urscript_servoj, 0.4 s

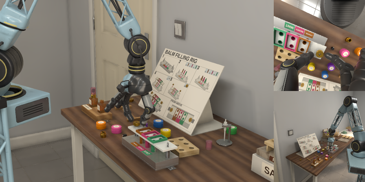R joints 52 22 8 131 -6 27 -126, 399 -329 902, 1 1 -100, 5 100 1, 35, tips 0 -30 176, 30 125 157, 0 28 178, -30 125 157. Torso joints 481. Base. Camera -732 -1222 1452, 75 59 -30, 62 -79 0
servoj([0.9029, 0.3803, 0.1448, 2.2922, -0.0972, 0.4751, -2.1981])
rq_move(196)
set_thumb([0.000, -0.030, 0.176])
set_index([0.030, 0.125, 0.157])
set_middle([0.000, 0.028, 0.178])
set_ring([-0.030, 0.125, 0.157])
set_torso([0.481])
set_base([0.000, 0.000, 0.0000])

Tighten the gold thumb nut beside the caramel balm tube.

servoj([0.9859, 0.4016, 0.2415, 2.2898, -0.1908, 0.4728, -2.5401])
rq_move(214)
set_thumb([0.000, -0.025, 0.176])
set_index([0.030, 0.125, 0.156])
set_middle([0.000, 0.022, 0.178])
set_base([0.000, 0.000, -0.0001])
